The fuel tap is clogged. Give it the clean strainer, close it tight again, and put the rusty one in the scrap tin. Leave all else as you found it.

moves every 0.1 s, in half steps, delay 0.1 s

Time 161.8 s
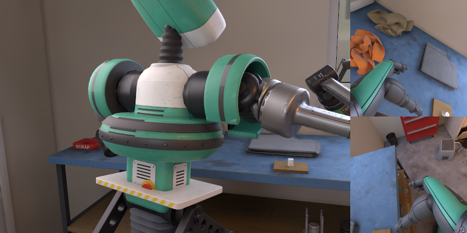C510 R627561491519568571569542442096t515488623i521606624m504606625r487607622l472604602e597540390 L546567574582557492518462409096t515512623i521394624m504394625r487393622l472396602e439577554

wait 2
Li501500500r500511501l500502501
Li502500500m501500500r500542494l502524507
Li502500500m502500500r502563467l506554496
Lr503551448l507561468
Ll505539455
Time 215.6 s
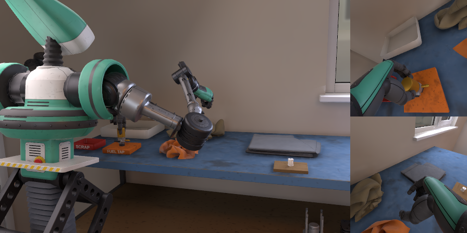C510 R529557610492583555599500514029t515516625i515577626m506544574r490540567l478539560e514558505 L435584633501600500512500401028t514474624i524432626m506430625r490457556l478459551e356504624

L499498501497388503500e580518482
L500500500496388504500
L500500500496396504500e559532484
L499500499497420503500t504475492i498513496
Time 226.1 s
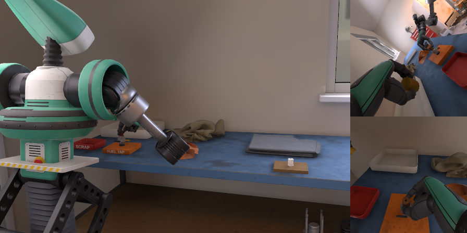C510 R437587631451582530551500586008t515529624i516559626m506544574r490540566l478539560e496578532 L387565688553585498428546553028t515473624i523432625m506429625r490457556l478459551e330534625

Rt502518495i502489495
Rt501515495i502488495m500500497r500500497l501501497
R500496500t501515496i502487496m500500497r500500497l501500497
R500492500i502487496m500500497r500500497l501500498
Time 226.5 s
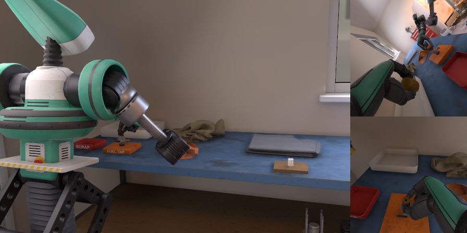C510 R437587631451582530551500586005t515531624i516558625m506544572r490540563l479539557e496578532 L387565688553585498428546553028t515473624i523432625m506429625r490457556l478459551e330534625

R500488500t502514496m500500497r500500497l500500498
R500482500
R501476499m500500497r500500497l500500498
R501474499
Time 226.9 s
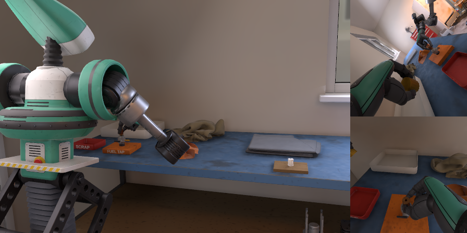C510 R437585632451582530551500586005t514531624i516558625m506544568r491540560l479540554e496578533 L387565688553585498428546553028t515473624i523432625m506429625r490457556l478459551e330534625

R500476500t502515496m500500497r500501498l500501498
R499478499
R499484499m500500497
Rm500501498r499501499l500501499
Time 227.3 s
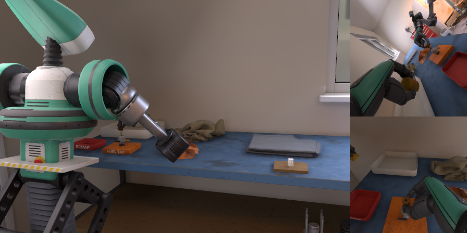C510 R437580632451582530551500586005t514532624i516558625m507544565r491540557l479540552e497577535 L387565688553585498428546553028t515473624i523432625m506429625r490457556l478459551e330534625

hold
hold
R494490503r500502499
R486480506499500499500
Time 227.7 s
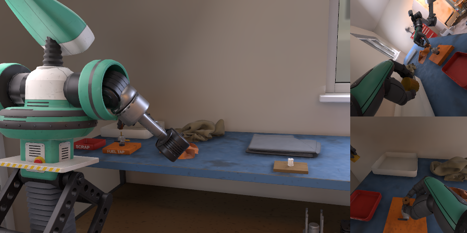C510 R437579631451582530551500586005t514532624i516558625m507545563r490541557l478541551e497577536 L387565688553585498428546553028t515473624i523432625m506429625r490457556l478459551e330534625

R466472515497498494500e483490553
R447470524496498493500e468486574
R423474537494498489500
R405480545493498487500
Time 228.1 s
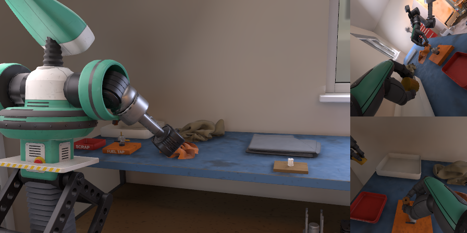C510 R429574636453584527551500586005t514532624i516558625m507545563r490543556l478541551e493575546 L387565688553585498428546553028t515473624i523432625m506429625r490457556l478459551e330534625

R395488550493498485500
R391496551493496485500
R395506550493496485500e411462573
R402518545493498487500e420460559
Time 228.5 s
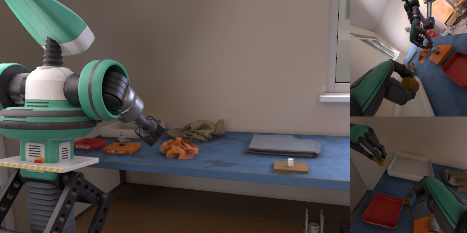C510 R407573646462590521548500587005t514532624i516558625m507545563r490543556l478541551e475570566 L387565688553585498428546553028t515473624i523432625m506429625r490457556l478459551e330534625

R416540539494498489500e445456547
R429560532495498490500e467454538
R448568525497500494500e481458529
R462568519497500497500e486468520
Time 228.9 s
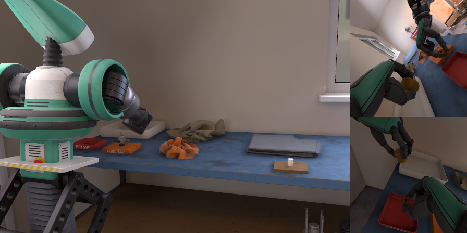C510 R391582654470594516547500588005t514532624i516558625m507545563r490543556l478541551e462561577 L387565688553585498428546553028t515473624i523432625m506429625r490457556l478459551e330534625

R478554512e492480512
R487536507500500500500e494490506
R494516503500500500500
hold
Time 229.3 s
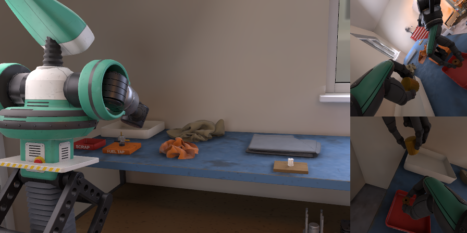C510 R386592656472595515547500588005t514532624i516558625m507545563r490543556l478541551e459556580 L387565688553585498428546553028t515473624i523432625m506429625r490457556l478459551e330534625

hold
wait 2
R504510498e508498500
R510520495e514496500
R515532493e521496498
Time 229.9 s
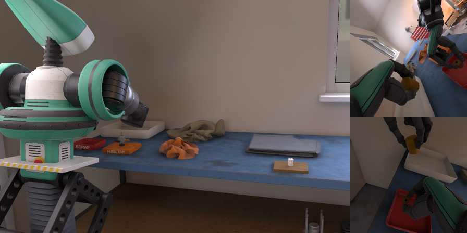C510 R386593656471595515547500588005t514532624i516558625m507545563r490543556l478541551e460556580 L387565688553585498428546553028t515473624i523432625m506429625r490457556l478459551e330534625

R517538491e524492498
R515538493e521490501
R508530494e514496500
R506522497
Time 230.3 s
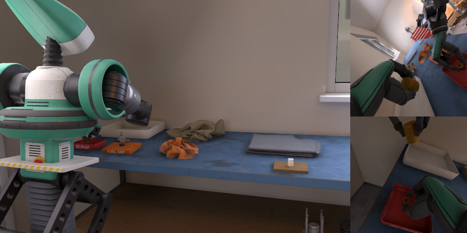C510 R389600655471595515547500588005t514532624i516558625m507545563r490543556l478541551e464554580 L387565688553585498428546553028t515473624i523432625m506429625r490457556l478459551e330534625

R501512499
hold
R499500499
hold
